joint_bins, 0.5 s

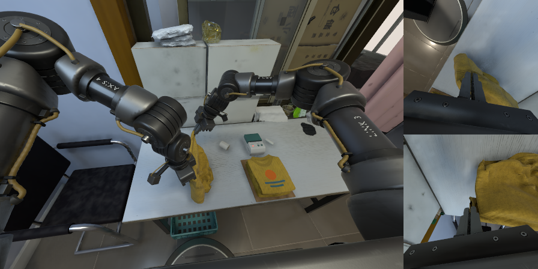R joints 99 16 -108 84 -48 12 58, 612 -25 184, 12 44 -89, -95 -22 -24, 3. L joints 113 3 -109 128 -61 1 148, 370 26 189, 8 -9 -99, 91 41 3, 4. Torso joints 702. Base. Camera 131 -8 649, 70 -7 -71, -9 -100 0

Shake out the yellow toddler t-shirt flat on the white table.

103 103 127 105 140 106 124 4 102 147 101 133 129 97 111 5 129 128 128 128
